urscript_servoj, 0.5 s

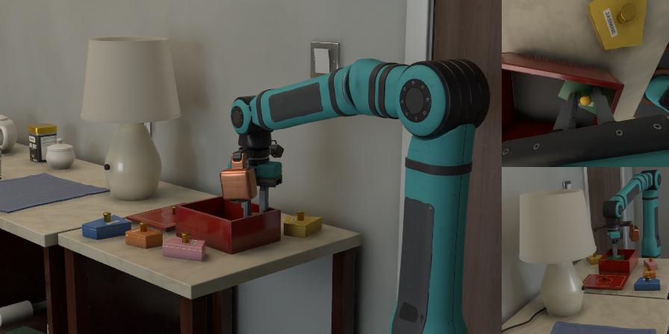R joints -5 -8 112 0 76 -124, 567 46 57, 0 -1 -100, -77 -63 1, 26. Camera -1001 884 540, 87 -46 -21, -47 -88 0
servoj([-0.0939, -0.1358, 1.9594, -0.0055, 1.3183, -2.1626])
rq_move(194)

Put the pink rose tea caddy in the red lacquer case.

servoj([-0.1011, -0.1446, 1.9128, 0.0032, 1.3731, -2.1228])
rq_move(189)
